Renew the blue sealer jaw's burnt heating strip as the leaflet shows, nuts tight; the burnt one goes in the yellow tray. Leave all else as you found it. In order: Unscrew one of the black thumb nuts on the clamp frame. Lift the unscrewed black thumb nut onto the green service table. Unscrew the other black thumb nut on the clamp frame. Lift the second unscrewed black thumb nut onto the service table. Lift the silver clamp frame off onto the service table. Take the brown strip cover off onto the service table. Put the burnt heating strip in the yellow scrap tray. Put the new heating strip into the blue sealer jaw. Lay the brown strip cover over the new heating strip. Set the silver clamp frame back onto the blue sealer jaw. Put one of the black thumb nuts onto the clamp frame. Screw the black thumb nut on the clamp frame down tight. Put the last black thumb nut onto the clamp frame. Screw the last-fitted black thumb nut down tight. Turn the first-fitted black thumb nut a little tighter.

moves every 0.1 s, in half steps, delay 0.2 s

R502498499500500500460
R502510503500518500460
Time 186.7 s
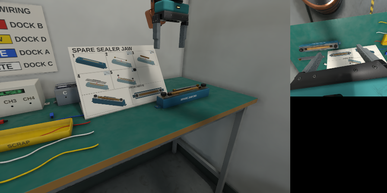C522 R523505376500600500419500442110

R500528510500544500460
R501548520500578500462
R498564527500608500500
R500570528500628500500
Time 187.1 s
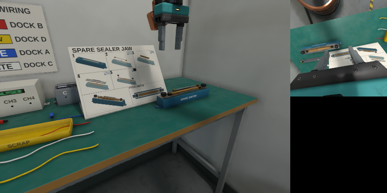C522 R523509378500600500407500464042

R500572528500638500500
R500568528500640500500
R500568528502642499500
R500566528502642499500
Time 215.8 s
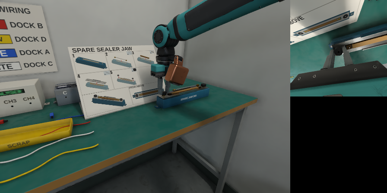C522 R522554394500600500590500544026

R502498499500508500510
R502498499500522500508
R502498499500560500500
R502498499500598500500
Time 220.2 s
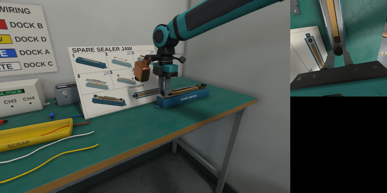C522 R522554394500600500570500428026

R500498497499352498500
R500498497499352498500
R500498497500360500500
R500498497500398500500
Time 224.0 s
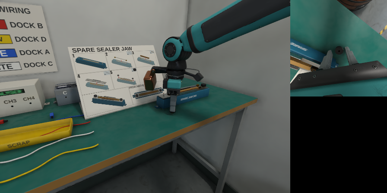C522 R530562378500600500464500407042

R564450561500642500500
R565462563500646500500
R567470562502648499500
R567476562500650497500
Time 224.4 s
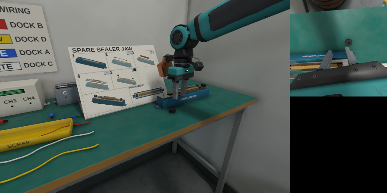C522 R539554387499600500411499454042

R566480560500650497500
R564484559499650498500
R564486559502648499500
R563488560502648499500
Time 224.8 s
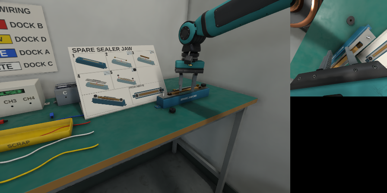C522 R549551397500600499406500533042

R564490561502648499500
R564490561499650498500
R565490563499650498500
R568490563499650498500
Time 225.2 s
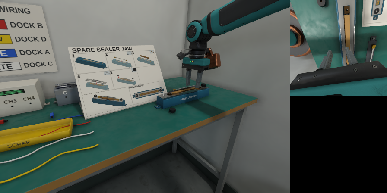C522 R560549408499600500468500595042

R569494565502648499500
R573494567502648499500
R573494570502644499500
R569494565500626500500
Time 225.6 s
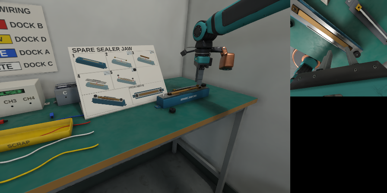C522 R570548417500600500538500593042

R559496555500602500500
R540498535500564500500
R521498517
hold
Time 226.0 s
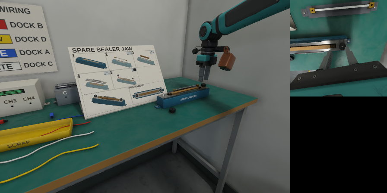C522 R580548426500600500585500552042

hold
hold
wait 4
R500498497500502500500
hold
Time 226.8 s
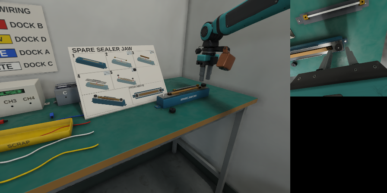C522 R580548427500600500586500550042

hold
R499496498
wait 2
R499512498
R499528498
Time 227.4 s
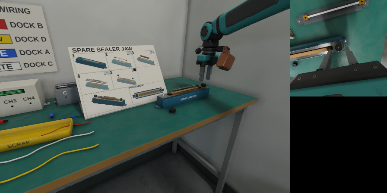C522 R580548427500600500587500549042

R499538498
R499538498
R499528498500498500500
hold
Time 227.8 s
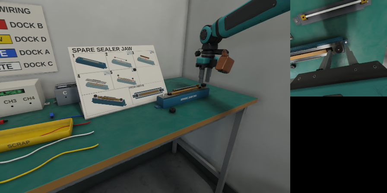C522 R580553427500600500587500549042

hold
hold
hold
R500496497500492500475
R500496497500480500500
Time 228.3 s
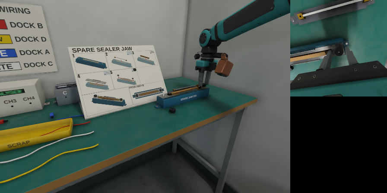C522 R580555427500600500586500550042

R500496497500442500500
R500496497500402500500
R500496497500370500500
R500496497500356500500
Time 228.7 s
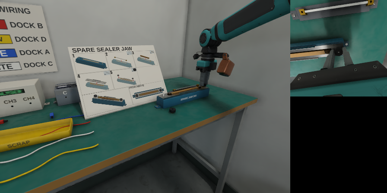C522 R580555427500600500572500569026

R499496498500352500500
R499496498500350500500
R499496498500350500500
R499496498500350500500
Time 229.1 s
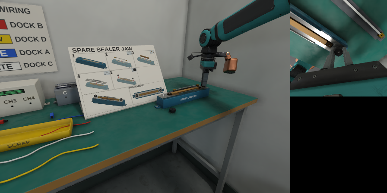C522 R580555427500600500502500600026

R499496498500350500500
R499496498500350500500
R499496498500350500500
R499496498500350500500
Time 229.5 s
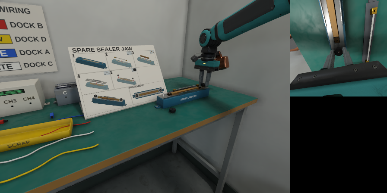C522 R580555427500600500429500570026

R499496498500350500500
R499496498500350500500
R499496498500350500500
R499496498500350500500
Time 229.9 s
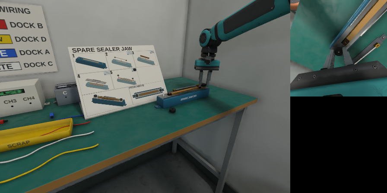C522 R580555427500600500400500496026

R499496498500350500500
R499496498500350500500
R499496498500350500500
R499496498500350500500
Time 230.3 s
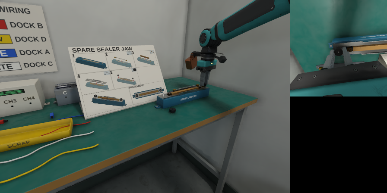C522 R580555427500600500434500425026

R499496498500350500500
R499496498500350500500
R498496497500350500500
R498496497500350500500
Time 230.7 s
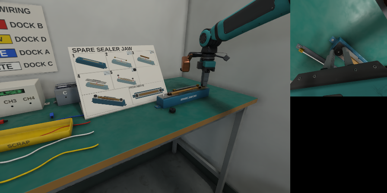C522 R580555427500600500509500400026

R498496497500350500500
R498496497500350500500
R498496497499350498500
R498496497499358498500
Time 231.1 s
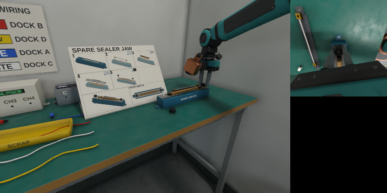C522 R580555427500600501579500438026

R498496497500396500500
R498496497499440498500
hold
hold
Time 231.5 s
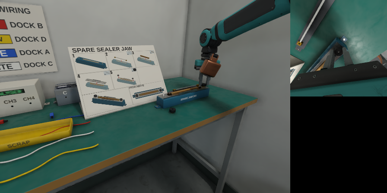C522 R580555427500600500600500497026

hold
R498496497500500500500
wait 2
R498496497500508500510
R498496497500522500508
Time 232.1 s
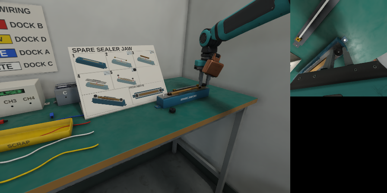C522 R580555427500600500600500500026

R500498497500560500500
R502498499500600500500
R502498499500630500500
R500498497500644500500
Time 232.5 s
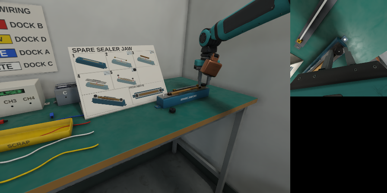C522 R580554427500600500599500484034

R500498497500648500500
R500498497500650500500
R500498497501650502500
R500498497503650500500
